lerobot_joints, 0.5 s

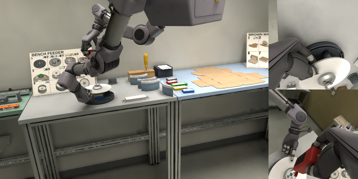R joints 45 -15 73 23 -103 -57, 612 -47 277, -1 -1 -100, 25 97 -1, 35, tips 11 19 124, 22 68 126, 5 70 125, -12 43 55, -28 40 51. L joints 33 -9 45 39 -67 96, 605 6 66, 26 -96 -12, 3 -12 99, 0, tips 15 -40 125, 21 -54 125, 5 -54 126, -12 -43 55, -28 -40 51. Torso joints 623. Base. Camera -403 731 503, 63 -70 -34, -75 -66 -6
{"right_j1.pos": 45.3, "right_j2.pos": -15.2, "right_j3.pos": 72.8, "right_j4.pos": 23.0, "right_j5.pos": -102.6, "right_j6.pos": -57.2, "right_grip.pos": 37, "right_thumb_x.pos": 11.0, "right_thumb_y.pos": 18.8, "right_thumb_z.pos": 123.9, "right_index_x.pos": 22.4, "right_index_y.pos": 68.3, "right_index_z.pos": 125.6, "right_middle_x.pos": 5.0, "right_middle_y.pos": 70.3, "right_middle_z.pos": 125.1, "right_ring_x.pos": -11.8, "right_ring_y.pos": 42.7, "right_ring_z.pos": 55.3, "right_little_x.pos": -27.7, "right_little_y.pos": 40.0, "right_little_z.pos": 51.0, "left_j1.pos": 33.3, "left_j2.pos": -8.8, "left_j3.pos": 45.1, "left_j4.pos": 39.4, "left_j5.pos": -66.9, "left_j6.pos": 96.5, "left_grip.pos": 0, "left_thumb_x.pos": 14.9, "left_thumb_y.pos": -40.3, "left_thumb_z.pos": 124.6, "left_index_x.pos": 21.0, "left_index_y.pos": -54.0, "left_index_z.pos": 124.9, "left_middle_x.pos": 5.0, "left_middle_y.pos": -53.6, "left_middle_z.pos": 125.8, "left_ring_x.pos": -11.8, "left_ring_y.pos": -42.9, "left_ring_z.pos": 55.4, "left_little_x.pos": -27.7, "left_little_y.pos": -40.2, "left_little_z.pos": 51.1, "t1.pos": 622.7, "forward.pos": 0.0, "left.pos": 0.0, "turn_left.pos": 0.0}

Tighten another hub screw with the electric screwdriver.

{"right_j1.pos": 48.3, "right_j2.pos": -14.2, "right_j3.pos": 68.2, "right_j4.pos": 26.6, "right_j5.pos": -105.5, "right_j6.pos": -64.0, "right_grip.pos": 21, "right_thumb_x.pos": 22.3, "right_thumb_y.pos": 59.9, "right_thumb_z.pos": 108.9, "right_index_x.pos": 20.4, "right_index_y.pos": 48.2, "right_index_z.pos": 118.6, "right_middle_x.pos": 5.0, "right_middle_y.pos": 49.8, "right_middle_z.pos": 117.1, "right_ring_x.pos": -11.5, "right_ring_y.pos": 41.9, "right_ring_z.pos": 55.8, "right_little_x.pos": -27.5, "right_little_y.pos": 40.1, "right_little_z.pos": 50.9, "left_j1.pos": 33.2, "left_j2.pos": -8.8, "left_j3.pos": 45.3, "left_j4.pos": 39.4, "left_j5.pos": -67.0, "left_j6.pos": 96.6, "left_grip.pos": 0, "left_thumb_x.pos": 18.5, "left_thumb_y.pos": -62.4, "left_thumb_z.pos": 115.7, "left_index_x.pos": 20.1, "left_index_y.pos": -43.2, "left_index_z.pos": 120.2, "left_middle_x.pos": 5.0, "left_middle_y.pos": -41.4, "left_middle_z.pos": 119.4, "left_ring_x.pos": -11.7, "left_ring_y.pos": -43.0, "left_ring_z.pos": 55.3, "left_little_x.pos": -27.6, "left_little_y.pos": -40.3, "left_little_z.pos": 51.1, "t1.pos": 622.8, "forward.pos": 0.0, "left.pos": -0.1, "turn_left.pos": 0.0}
